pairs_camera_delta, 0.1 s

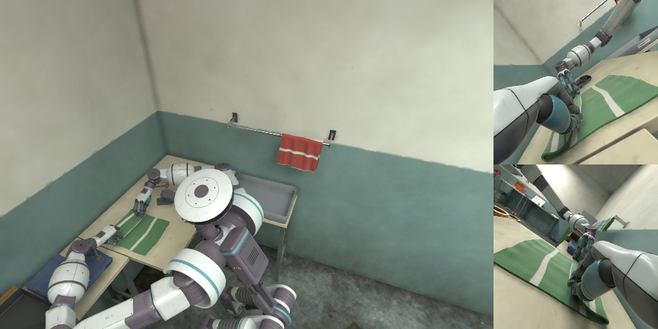R -650 307 1689, -20 97 17, -28 11 -95, 0, tips 18 48 153, 30 62 155, 2 63 155. L -719 414 1539, 12 43 89, -33 87 -38, 0, tips 18 -50 153, 30 -62 155, 5 -65 155. Base. Camera 2093, 1 -80 -59

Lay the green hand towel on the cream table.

R: position x=+1 y=-1 z=+2 rotation rx=+0.1 ry=+0.1 rz=+0.0 thumb thumb_x=+8 thumb_y=+36 thumb_z=-17 index index_x=-2 index_y=-25 index_z=-12 middle middle_x=+5 middle_y=-13 middle_z=-7 | L: position x=-1 y=+2 z=-1 rotation rx=-0.3 ry=+0.0 rz=-0.1 thumb thumb_x=+8 thumb_y=-37 thumb_z=-18 index index_x=-2 index_y=+26 index_z=-13 middle middle_x=+2 middle_y=+13 middle_z=-7 | base forward=+0 left=+0 turn_left=+0.0
